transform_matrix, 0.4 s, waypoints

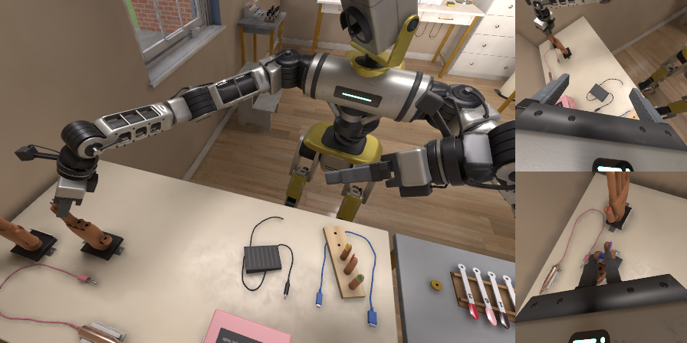R 673 -520 993, 51 -34 -79, -62 -79 -6, 15. L 402 48 1161, -2 -78 -62, -82 37 -44, 110. Base. Camera 725 33 1471, -59 -31 -74, -47 88 1
right matrix: 0.605 -0.615 0.505 0.673 -0.518 -0.786 -0.337 -0.520 0.604 -0.058 -0.795 0.993; gripper: 0.015
left matrix: -0.569 -0.822 -0.018 0.402 -0.506 0.367 -0.780 0.048 0.648 -0.435 -0.625 1.161; gripper: 0.110
base: 0.000 0.000 0.000

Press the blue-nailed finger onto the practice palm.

right matrix: 0.611 -0.617 0.496 0.672 -0.524 -0.785 -0.331 -0.519 0.594 -0.058 -0.803 0.991; gripper: 0.029
left matrix: -0.569 -0.822 -0.018 0.403 -0.506 0.367 -0.780 0.048 0.648 -0.435 -0.625 1.161
